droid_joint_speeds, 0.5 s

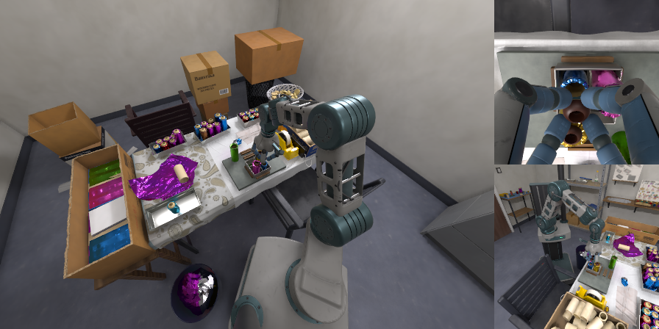R joints 3 -46 25 102 0 53 -50, 510 265 134, 0 0 -100, -6 100 0, 23, tips 0 -20 156, 20 0 157, 0 23 157, -23 0 157. Torso joints 544. Base. Head 19 54. Camera 9 187 766, 56 19 -81, 32 -95 0

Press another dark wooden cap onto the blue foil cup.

[0.00, 0.00, 0.14, 0.04, 0.00, -0.17, -0.01, 0.94, 0.000, 0.000, 0.000, 0.000, 0.000, 0.000, 0.000, 0.000, 0.000, 0.000, 0.000, 0.000, 0.000, 0.000, 0.000, 0.000, 0.00, 0.00]
